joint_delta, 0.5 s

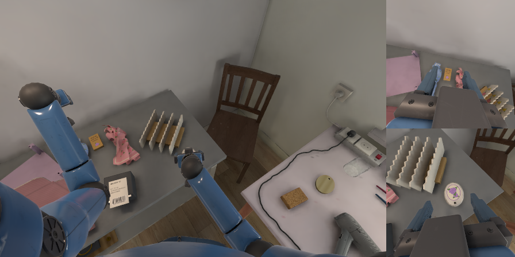R joints -42 4 94 -20 -63 32, 503 73 117, 62 15 -77, 23 -97 0, 94. L joints 36 23 113 -4 -94 3, 536 563 358, 50 44 -74, 66 -75 0, 62. Torso joints 775. Base. Camera 102 8 891, 58 6 -81, 11 -99 0

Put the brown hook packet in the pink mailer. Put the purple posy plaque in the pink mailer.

R520528405495568511500 L496436440497624511500 B500500500
